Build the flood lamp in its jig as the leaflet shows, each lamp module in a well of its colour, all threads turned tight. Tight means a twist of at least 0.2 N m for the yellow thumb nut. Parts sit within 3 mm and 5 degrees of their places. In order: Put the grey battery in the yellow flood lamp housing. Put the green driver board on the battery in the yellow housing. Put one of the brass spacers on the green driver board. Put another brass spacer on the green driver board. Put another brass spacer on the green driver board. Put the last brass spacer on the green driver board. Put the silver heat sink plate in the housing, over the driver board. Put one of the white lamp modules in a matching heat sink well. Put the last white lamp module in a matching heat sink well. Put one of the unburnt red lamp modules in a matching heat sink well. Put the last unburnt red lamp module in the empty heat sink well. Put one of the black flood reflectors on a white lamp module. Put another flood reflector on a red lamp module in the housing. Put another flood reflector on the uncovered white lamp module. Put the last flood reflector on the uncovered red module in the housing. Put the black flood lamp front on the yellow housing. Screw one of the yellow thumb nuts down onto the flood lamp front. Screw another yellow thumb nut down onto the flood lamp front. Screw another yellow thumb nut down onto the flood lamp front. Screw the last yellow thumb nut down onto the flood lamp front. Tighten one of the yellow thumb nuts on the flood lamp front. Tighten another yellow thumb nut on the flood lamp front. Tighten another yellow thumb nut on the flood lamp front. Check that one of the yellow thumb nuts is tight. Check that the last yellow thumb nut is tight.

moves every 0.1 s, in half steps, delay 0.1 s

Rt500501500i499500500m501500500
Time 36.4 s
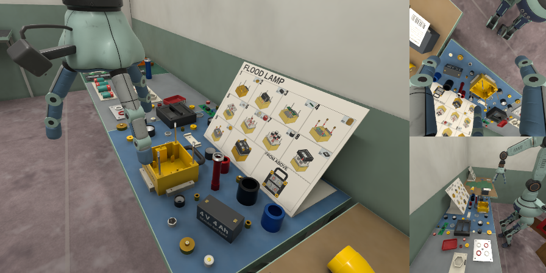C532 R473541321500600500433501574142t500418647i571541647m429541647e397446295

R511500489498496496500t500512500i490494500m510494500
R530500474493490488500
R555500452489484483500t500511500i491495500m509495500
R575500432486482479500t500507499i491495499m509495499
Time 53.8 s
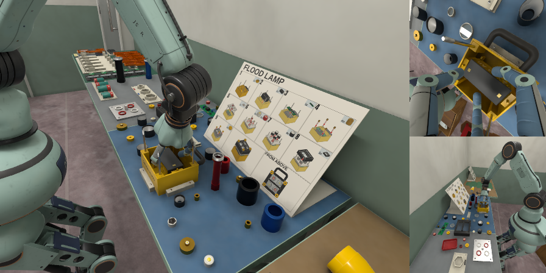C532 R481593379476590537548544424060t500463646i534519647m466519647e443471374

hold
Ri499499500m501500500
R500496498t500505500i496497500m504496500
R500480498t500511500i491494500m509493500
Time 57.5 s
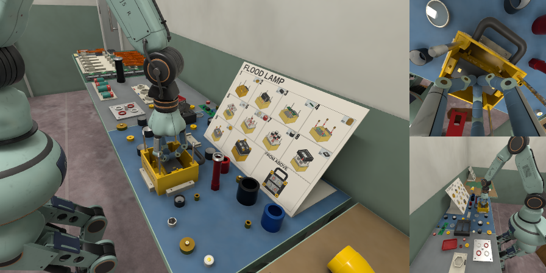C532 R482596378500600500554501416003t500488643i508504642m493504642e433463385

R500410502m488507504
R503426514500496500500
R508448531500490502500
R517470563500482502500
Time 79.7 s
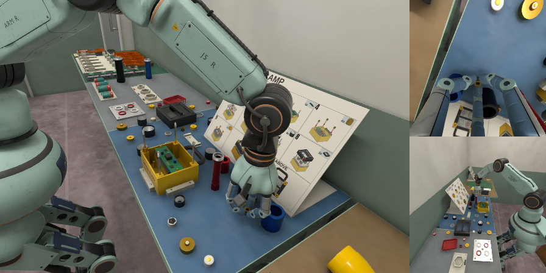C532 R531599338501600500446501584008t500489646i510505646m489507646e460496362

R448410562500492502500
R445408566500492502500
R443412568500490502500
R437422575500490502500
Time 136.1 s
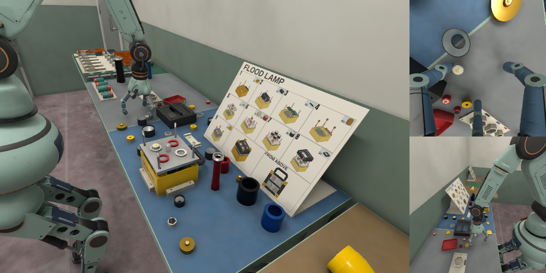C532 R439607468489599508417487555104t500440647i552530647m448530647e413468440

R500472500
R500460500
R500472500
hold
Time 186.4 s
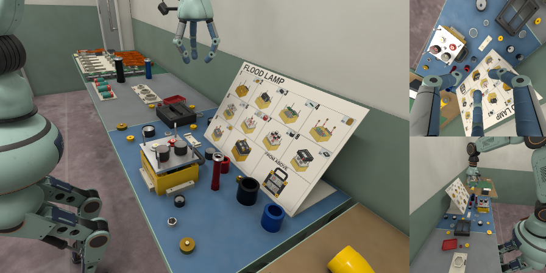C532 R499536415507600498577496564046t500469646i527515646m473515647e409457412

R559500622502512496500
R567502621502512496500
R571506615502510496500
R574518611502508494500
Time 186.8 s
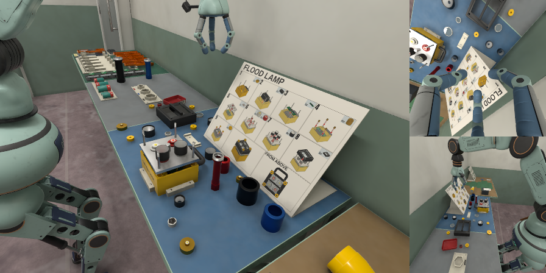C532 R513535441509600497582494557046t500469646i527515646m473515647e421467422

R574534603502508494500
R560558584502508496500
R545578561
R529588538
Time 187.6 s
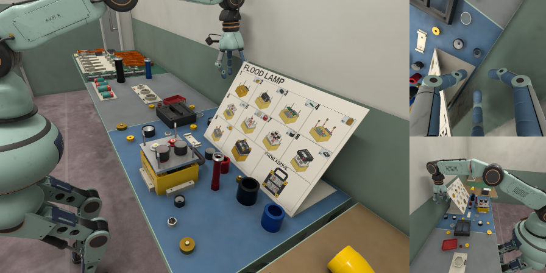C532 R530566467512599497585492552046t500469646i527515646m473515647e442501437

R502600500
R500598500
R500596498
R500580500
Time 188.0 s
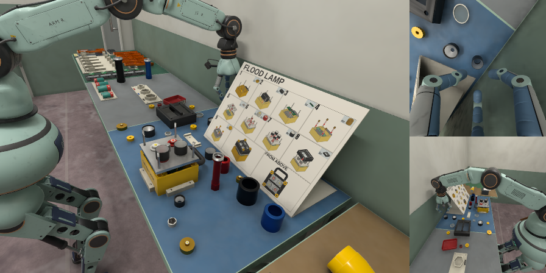C532 R531588467512599497585491552046t500469646i527515646m473515647e444505438

R500562500500502500500
R500532500
hold
R500500500
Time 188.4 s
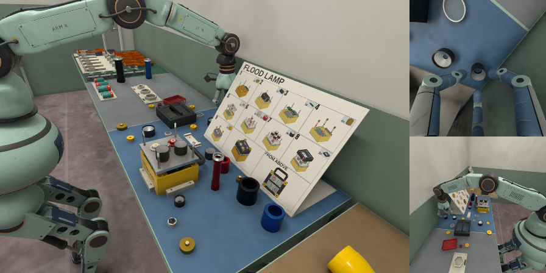C532 R531599467512599497585492552046t500469646i527515646m473515647e446511439

hold
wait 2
R500516496500498500500
R501534492
R502538494
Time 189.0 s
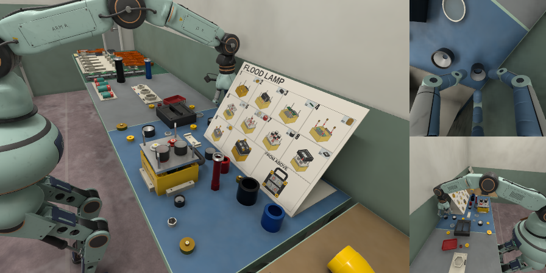C532 R531600466512599497585491552046t500469646i527515646m473515647e446512439

R502528500
R500516500
hold
hold
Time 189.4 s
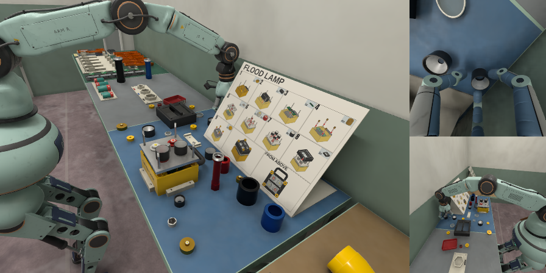C532 R531606466512599497585492552046t500469646i527515646m473515647e447515439

hold
Rt500506500i495498500m505497500
Rt500501500i498499500m502499500
Rt500505499i494497498m507496498
Rt500505500i496498500m505498500
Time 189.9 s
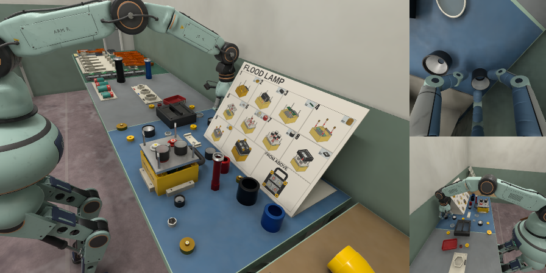C532 R531606466512599497585491552040t500472646i524514646m476514647e447515439

Rt500504500m504498500
Rt500504501i502501501m499501501
Rt500501500i499499499m502499499
Rt500504498i494497497m507497497
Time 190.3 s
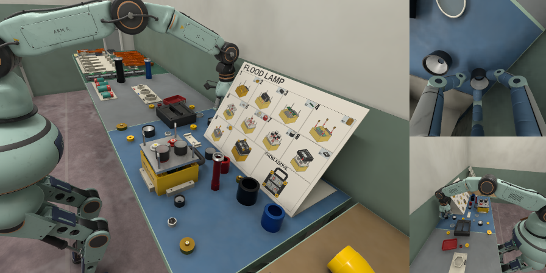C532 R531606466512599497585491552035t500477647i524513647m477513647e447515439

Rt500507497i488494496m512494495
Rt500508497i487493495m513493495
R500496500t500506497
R500478500
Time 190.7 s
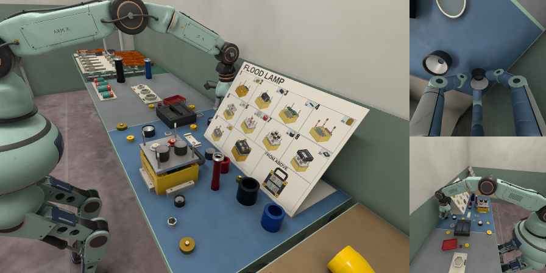C532 R531606466512599497585491552031t500479646i522512646m479511646e447515439

R500454500m512495495
R498430500i488495495
R498410500
R500390500
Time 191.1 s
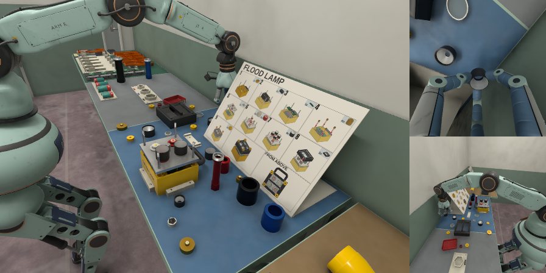C532 R531594466512599497585491552031t500479645i522511646m479510646e445510438

R500376500500500500500
R500372500
R496372496
R489374485
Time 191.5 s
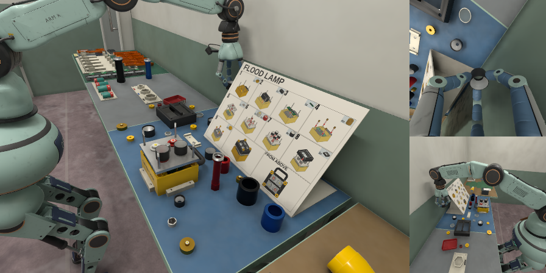C532 R531567465512599497585491552031t500479645i522511646m479510646e442500437

R480382469
R464398446500510502500
R448418426500524502500
R437446410500534502500
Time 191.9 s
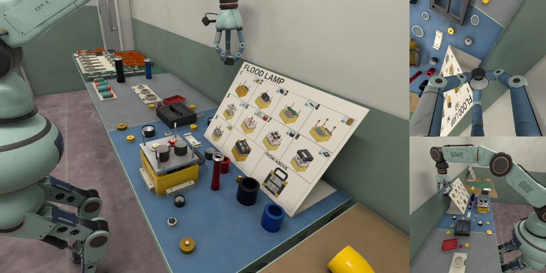C532 R525543457512599497587491548031t500479645i522511646m479510646e436488432

R432468399500542502500
R430486395500544504500
R428496393500546504500
R430502395500550504500t500506498m512496495
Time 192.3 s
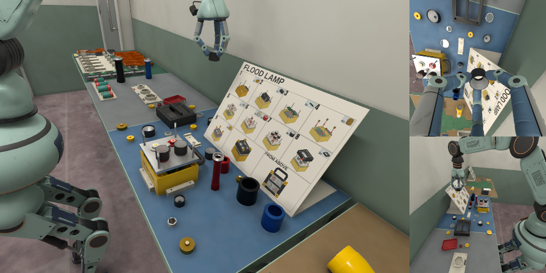C532 R509537435509599495598492518031t500479645i522511646m479510646e421467422

R430506395500552502500
R430514397498552502500
R430524397498552502500
R435538401498550502500
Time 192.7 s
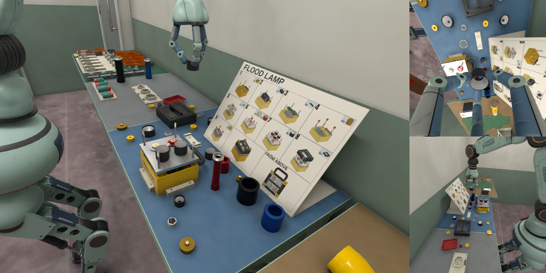C532 R493539412506600492598493479031t500479645i522511646m480511646e407456414

R437554404496550502500
R444572414496548500500
R450584425496544500500
R457588435496542500500
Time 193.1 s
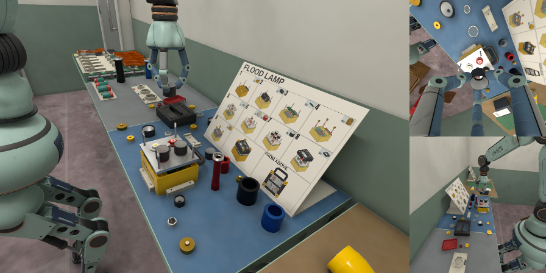C532 R480553392502599490583492445031t500479645i522511646m480511646e400453410

R462586443496540500500
R473568460498528500500
R484550477498514500500
R493526492498504500500
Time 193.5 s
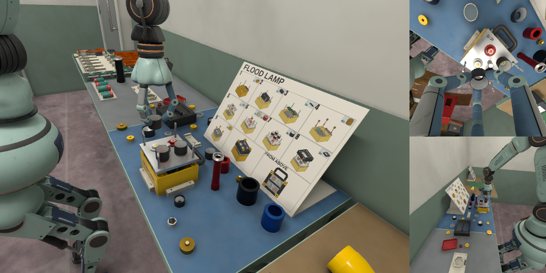C532 R472570381499599488567492426031t500479645i522511646m480511646e405455406

R500508498
hold
R500500500
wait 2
Rt500505498i487494495m512497495
hold
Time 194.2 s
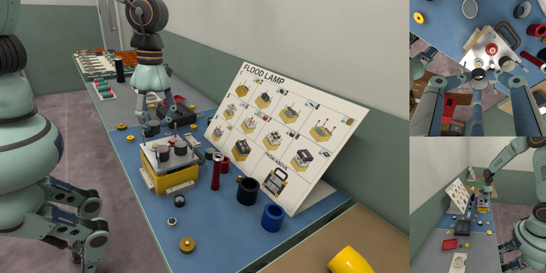C532 R472572380499599487567491426031t500479645i522511646m480511646e406456406

hold
R500522500502502498500
R502544498504502496500
R502544498504500496500
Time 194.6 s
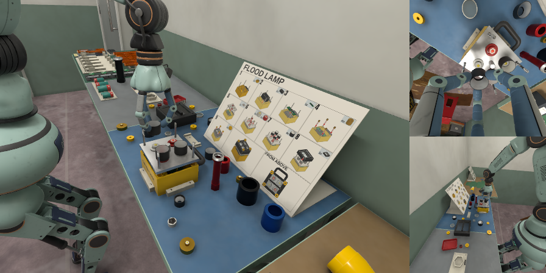C532 R472574380500599488566491426031t500479645i523511646m480511646e407456406

R502532500
R498524500
R498518500
R500516500
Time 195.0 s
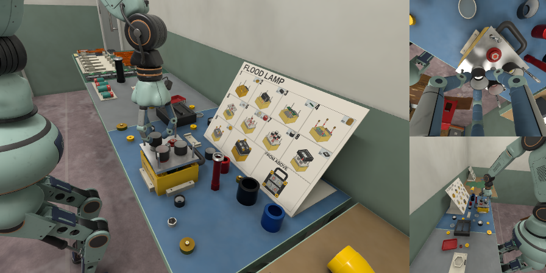C532 R472582380502599489566491425031t500479645i523511646m480511646e411459404

R500514500
R500508500
Ri486495494
hold
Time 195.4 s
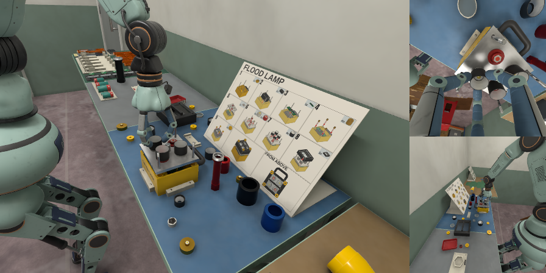C532 R472584380502599489566491425031t500479645i523511646m480511646e413460404

hold
Rt500503499i493498498m506498498
R500498500t500499500i500500501m501500500
Rt500498500i502501500m498501500
R500494500t500496500i504502500m497502500
R504476502m497502500
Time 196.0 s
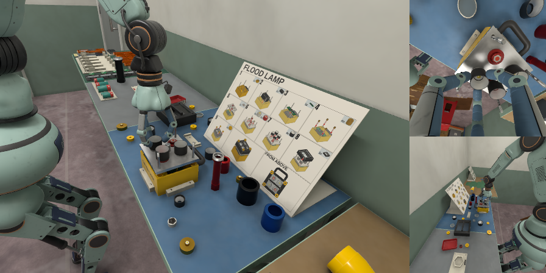C532 R472584380502599489566491425034t500477645i524512647m478512646e413459404

R510458505500498500500t500497500
R531450518500492498500t500497500i500501500m498502500
R558450530500488496500t500497501
R581454542500484496500t500497501i499501500
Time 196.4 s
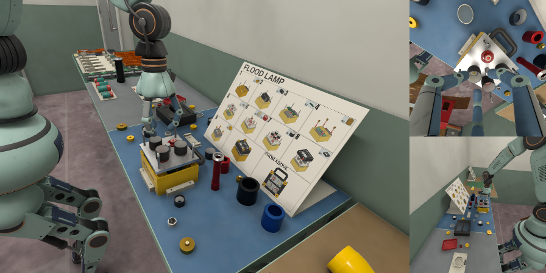C532 R477575383503599489569490428041t500473645i527514646m476514646e410458405

R594462549500482496500m499501500
R588486548500480496500
R575518543500480494500t500499500
R565558537500482494500
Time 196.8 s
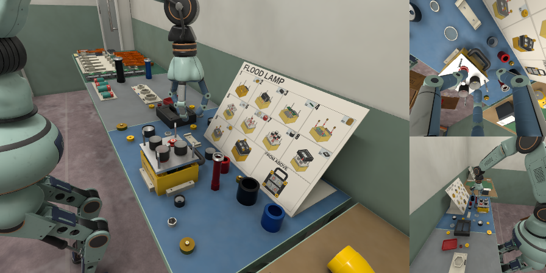C532 R496569392507599489578488438043t500471646i526515646m475515646e416462408

R561590534500482494500
R552602528500482494500
R542600521498484494500
R527582514500490494500
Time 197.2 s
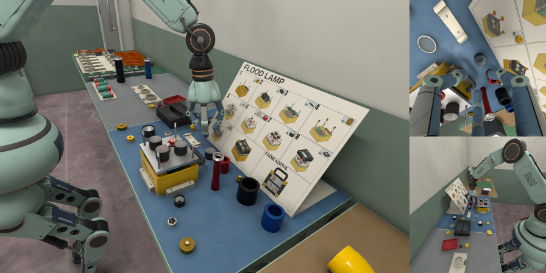C532 R509588399512599490585485449044t500470646i526515646m474515646e429473410

R515558507500494496500
R506530504
R502510502
hold
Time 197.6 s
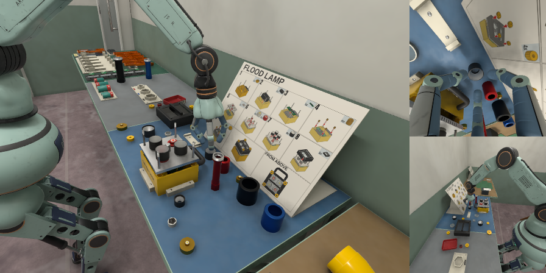C532 R512599401514598490587483453044t500470646i526515646m474515646e436481411

hold
hold
R498518496498500496500
R497534492495500492500
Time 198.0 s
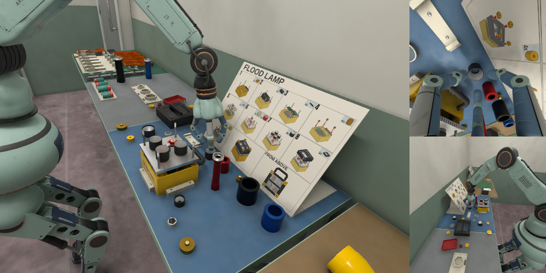C532 R512599401515598490586482453044t500470646i526515646m474515646e436481411

R498536494496500494500
R500528498
R500516500
hold
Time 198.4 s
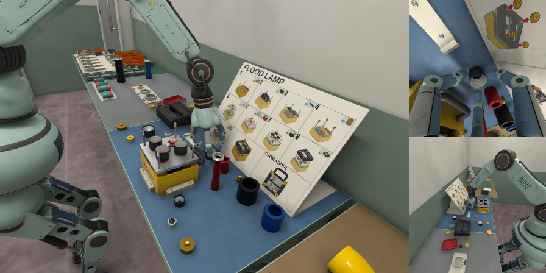C532 R512606400518598487586478453044t500470646i526515646m474515646e438484411

hold
R500500500
Rt500504500i496498500m504497500
Rm508495500
Rt500504500m503498500
Rt500504500i496498500m504498500
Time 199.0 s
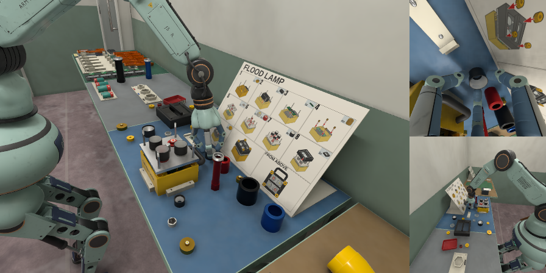C532 R512606400518598487586478453036t500474646i523513646m479512646e439484411

Rt500504500i496498500m503499500
Rt500504500i500501500
Rt500502499i496498498m504498498
Rt500506497i491495496m508495496
R500496500t500507497i488493495m510493495
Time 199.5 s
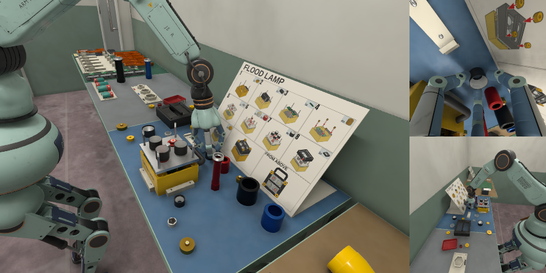C532 R512606400518598487586478453033t500476647i522513646m480512646e439484411

R498478500t500506498i491495497m507496497
R494454496500504500500t500505498i492495497
R483428491500516500500
R473408486500528500500
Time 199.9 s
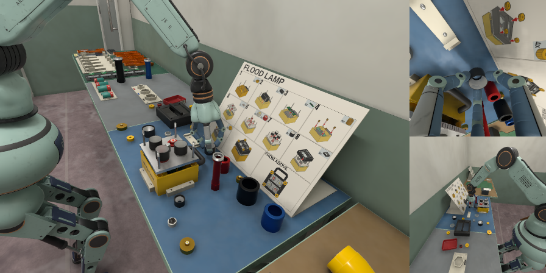C532 R511599399518598487584478451031t500476646i521512646m480511646e436481411

R461392483500536502500
R454388479500538502500t500507497i490495496m509495496
R450404476500540502500t500508496i489494495m511495495
R448432474500538500500t500509497i489493495m511494495
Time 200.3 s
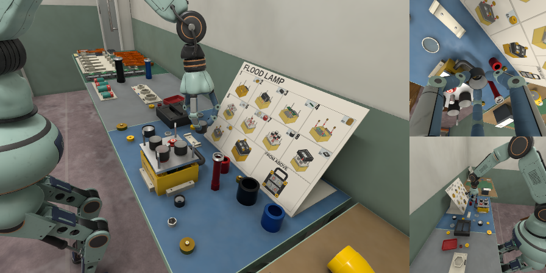C532 R502576395514598483569478431031t500476646i521512646m480511646e423468411

R442468470498534500500
R436496469498526502500t500508497
R440508470500514502500
R450508478
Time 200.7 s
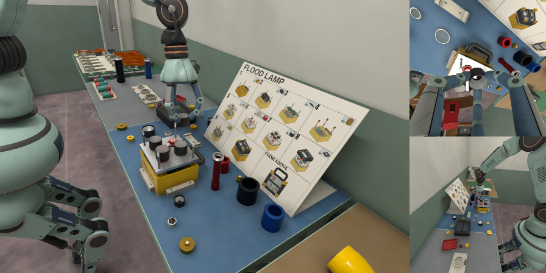C532 R489571389510598480552478417031t500477646i521512646m481511646e413460410

R471506486
hold
hold
hold
